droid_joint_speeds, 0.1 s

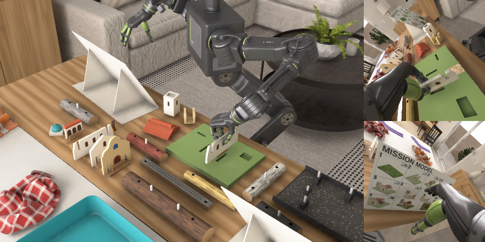R joints 115 27 -78 131 85 -103 102, 364 -47 1011, 1 -1 -100, 100 0 1, 96, tips 15 -12 123, 21 106 124, 4 106 125, -13 107 122, -28 104 102. L joints 67 132 -86 107 143 -67 -95, 184 518 858, 4 0 -100, -60 80 -3, 3, tips 15 -34 124, 23 -51 126, 6 -53 125, -11 -43 56, -22 -42 51. Torso joints 300. Base. Camera 660 1648 1789, -23 -79 -57, -96 28 0

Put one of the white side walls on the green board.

[0.00, 0.00, 0.00, 0.00, 0.00, 0.00, 0.00, 0.00, 0.000, 0.000, 0.000, 0.000, 0.000, 0.000, 0.000, 0.000, 0.000, 0.000, 0.000, 0.000, 0.000, 0.000, 0.000, -0.05, -0.11, 0.01, -0.07, -0.05, -0.03, -0.01, 1.00, 0.000, 0.000, 0.000, 0.000, 0.000, 0.000, 0.000, 0.000, 0.000, 0.000, 0.000, 0.000, 0.000, 0.000, 0.000, 0.000, 0.000, 0.000, 0.00]
